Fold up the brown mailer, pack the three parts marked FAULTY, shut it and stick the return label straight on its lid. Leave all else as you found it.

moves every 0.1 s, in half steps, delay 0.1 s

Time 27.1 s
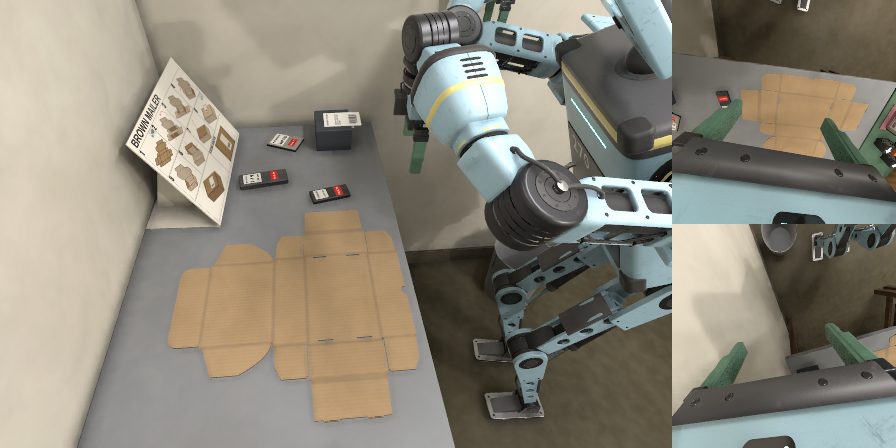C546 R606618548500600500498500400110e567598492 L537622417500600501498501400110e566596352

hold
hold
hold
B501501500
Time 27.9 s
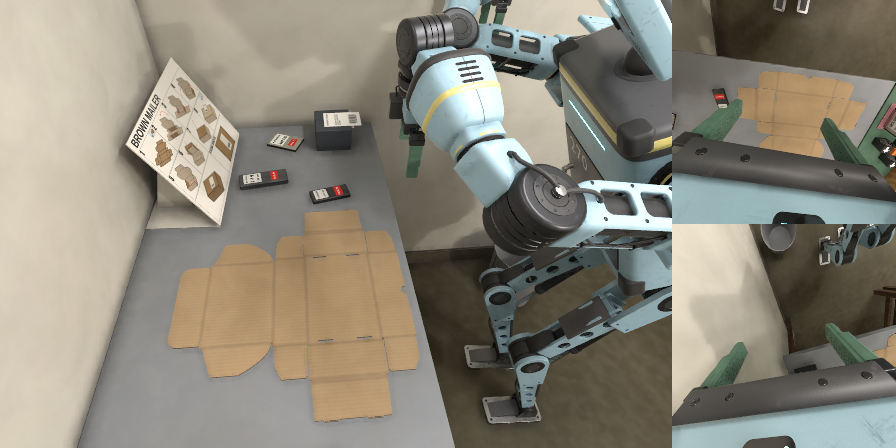C546 R600618542500600500500500400110e561598486 L533623411500600500500500400110e563597345

B531530517
B532532518
B531531518
B528528516
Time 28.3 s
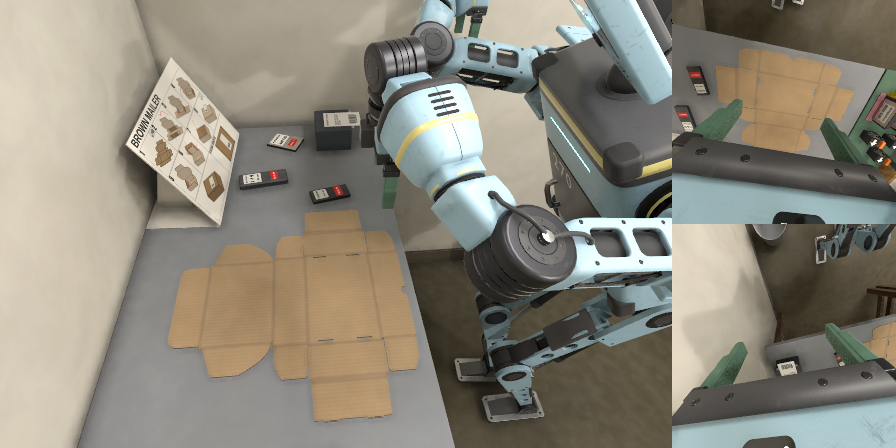C546 R581618527501600500505500400110e548598471 L520623392500600500505500400110e555597331

B524524513
B518517510
B510509506
hold
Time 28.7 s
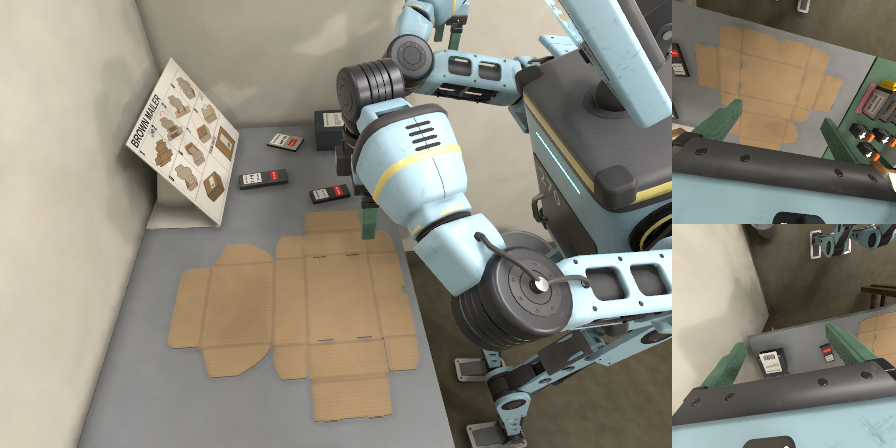C546 R567618513501600500509500400110e534598455 L511623376501600501509501400110e548597315

hold
hold
hold
hold
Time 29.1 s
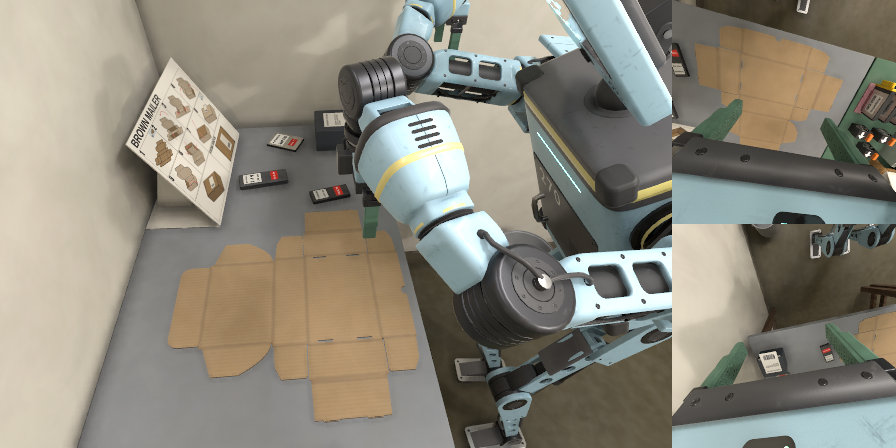C546 R568618514501600500509500400110e535598455 L513623378500600500509500400110e548597315

hold
hold
R511466517526500485460e508484462 L505510491500484500460e507494482
R520428532553498471460e512486439 L510520479500470500460e513488469
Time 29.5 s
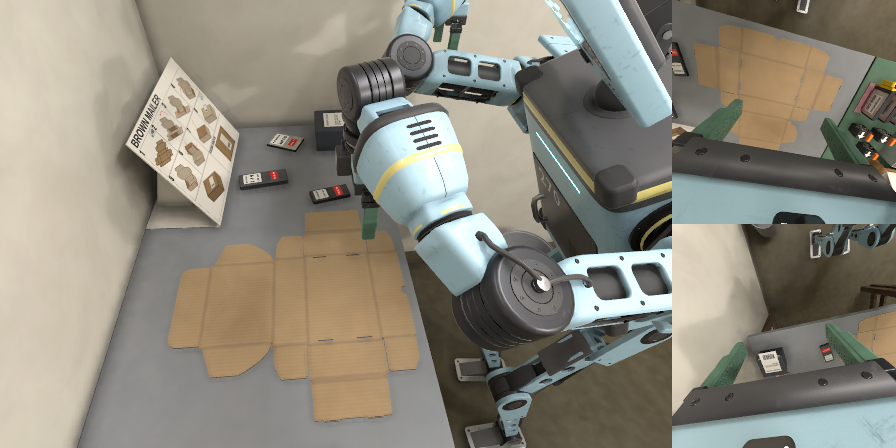C546 R569615516505600507509507401102e535597452 L513624377500600500513500401102e549597314

R521406528561498468460e507512448 L510522472500466500460e517488462
R517402520561502465460e502536463 L511522475500464500460e514482465
R514400512559504464460 L510522479500464500460e517482467
R508398499559506464460 L510522479500464500460e517486470
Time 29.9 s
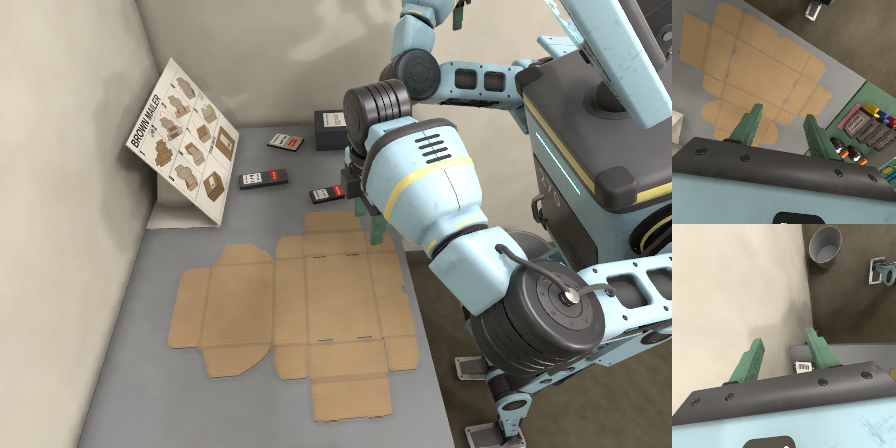C546 R573594521530582549516546413044e536602443 L515629371500600500540500408044e552593306

R504396483558508462460e493574505 L509524476500464500460e513494469
R500396469556510461470e493578518 L511522475500466500470e513502472
R494400458555514463500 L511522478500466500500
R490404447557516464500 L510522479500464500500
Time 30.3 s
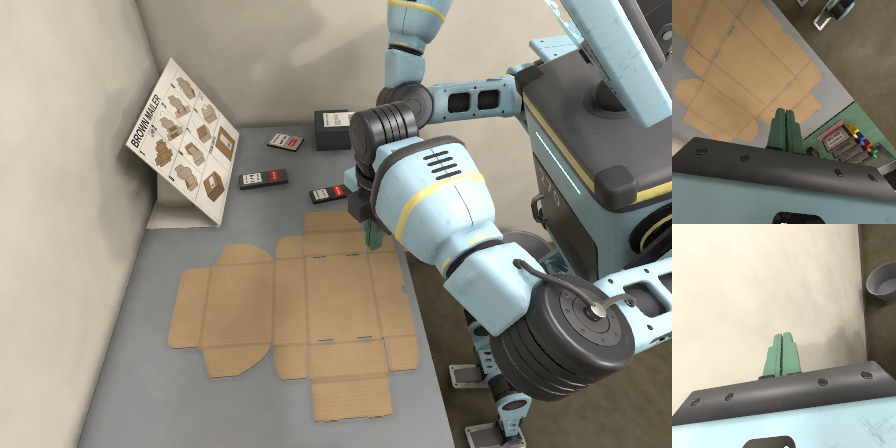C546 R573574516550549571526570433000e535613443 L517633367500600500560500420000e555593302

R486408433555518463500 L509522476500464500500
R479416422554520464500 L511522475500466500500
R474426413552524466500 L512524476500466500500
R471438407551526467500 L511524478500464500500
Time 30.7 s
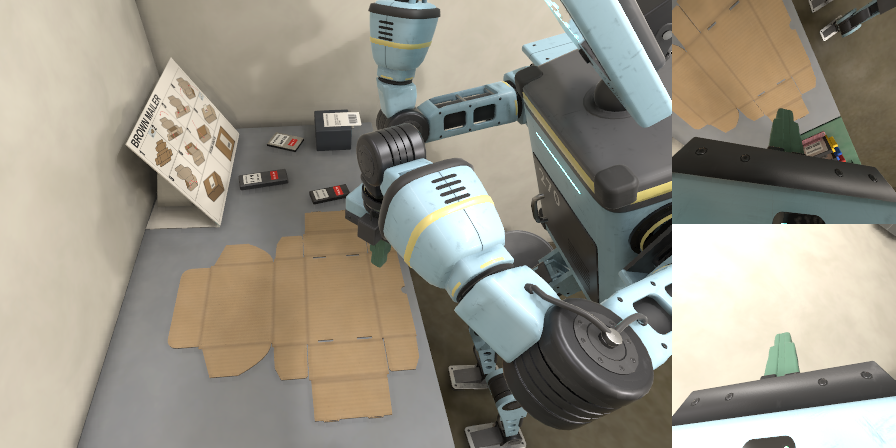C546 R569555501567503574540583461000e536627446 L519639361500600500580500439000e557595296

R466450401553528468500 L510522479500464500500
R464460394551530470500 L509522476500466500500
R462472390552532473500 L509522476500466500500
R460484386552534476500 L511522478500464500500e515502479
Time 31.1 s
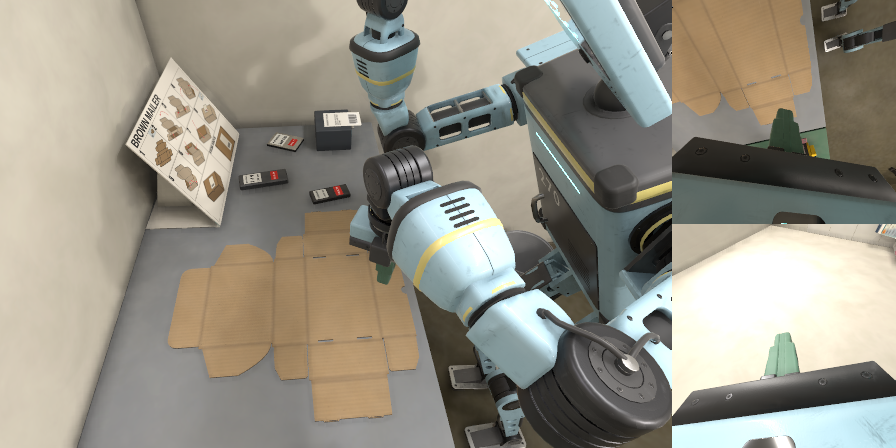C546 R561544476577457548555582485000e538641457 L521644356500600500594500466000e561598289

R458498386552536478500e513536553 L511522481500464500500
R459510384550538482500e512530552 L510522482500466500500
R459522384550540484500e511522562 L511524481500466500500
R460534386552540488500 L510522482500464500500
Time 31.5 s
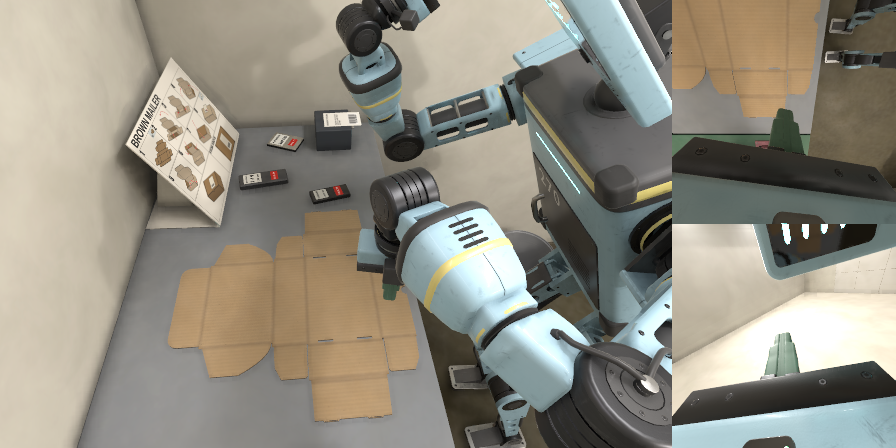C546 R551545451576435506565576499000e541648469 L524650351500600500600500493000e564599285

R463546388552540494500 L509522484500464500500
R465558392551540498500 L510524485500466500500
R466570398550540503500 L510524488500466500500
R467580402550538508500 L509522489500464500500
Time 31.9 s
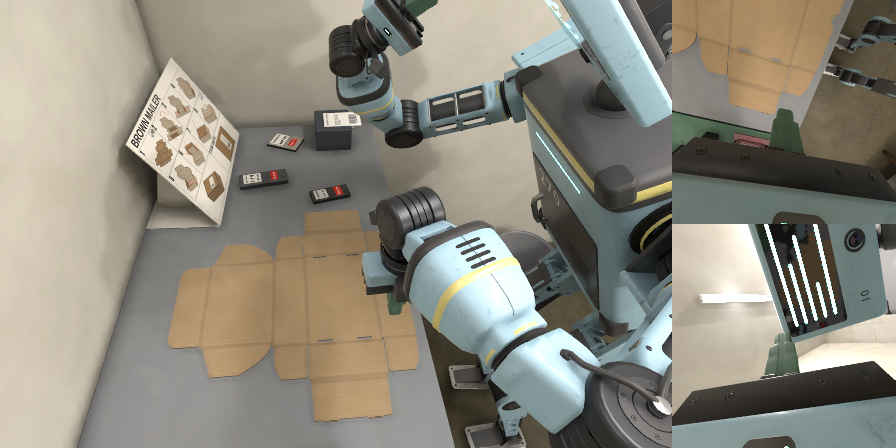C546 R544557427569440460568573508000e543647483 L526655348500600500598500520000e566601282

R469590409552536513500 L509522489500464500500
R473598417552536515500 L509522489500466500500
R477606425551532520500 L509524489500466500500
R478612437550530524500 L509522492500464500500
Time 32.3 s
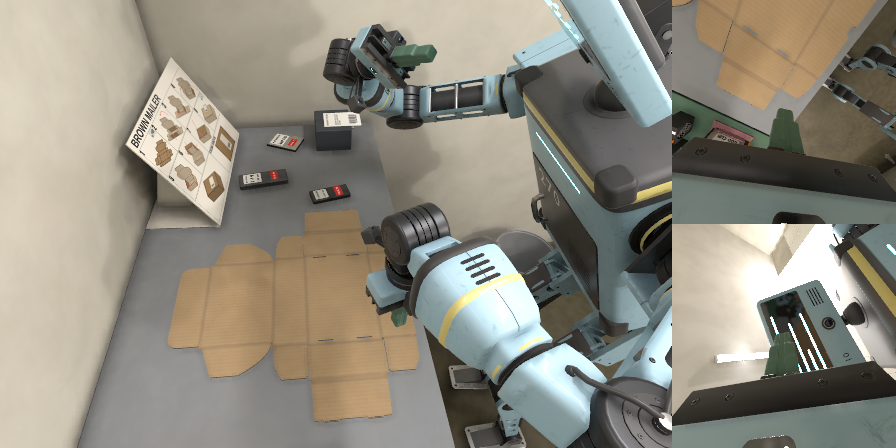C546 R538575410561465429564575517000e545643492 L527659346500600500590500543000e567603280

R478618448551526527500 L509522492500464500500
R479624459551522530500 L508524494500466500500
R481626473551520533500 L508524494500466500500
R480628486550516534500 L508522494500464500500
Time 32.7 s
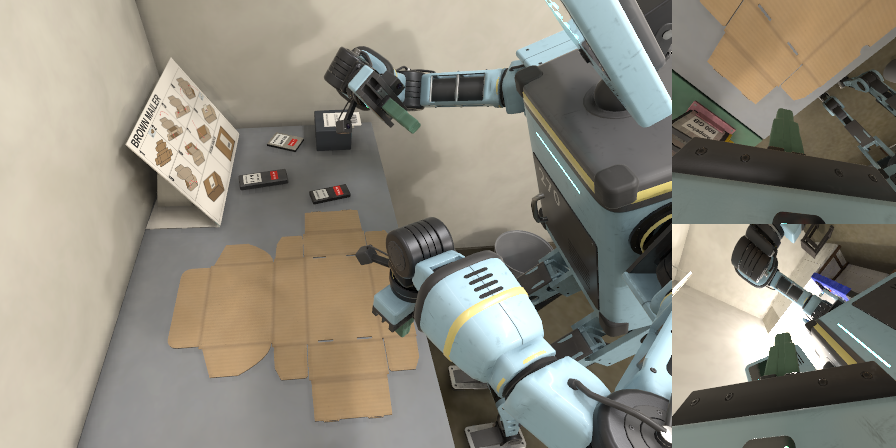C546 R533605398547512413551577538000e546635502 L529665344500600500573500568000e569606278

R482628500550512534500 L508522494500464500500
R483628511550508534500 L509524492500466500500
R482626524550504534500 L511522493500466500500
R484624534550502534500 L509522495500464500500
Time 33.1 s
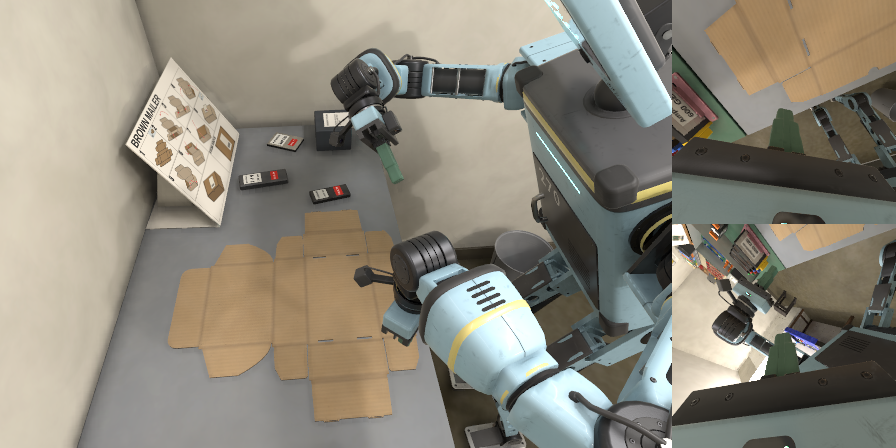C546 R530630399535549420537571560000e547631505 L531669343500600500555500584000e570608277

R487618549550498534500 L508522494500464500500
R488612561550494534500 L508524494500466500500
R489606572551490533500 L508524494500466500500
R490600580551486530500 L509522495500464500500
